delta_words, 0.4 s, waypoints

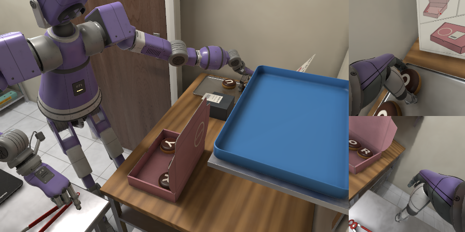R -350 663 463, 0 100 0, 89 0 -46, 58, tips 15 -3 125, 15 97 125, 6 43 74, -10 40 66. L 365 793 1245, 0 100 0, -89 0 -46, 76, tips 15 -2 125, 24 -93 125, 6 -92 126, -10 -40 66. Base. Camera 818, -3 62 79, 100 4 0

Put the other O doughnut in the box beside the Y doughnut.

R right 0 close 1t500501500i500499500m500500500r500500499 L up 9 close 17t500495501i500504501m500502500r500500498 B500500500
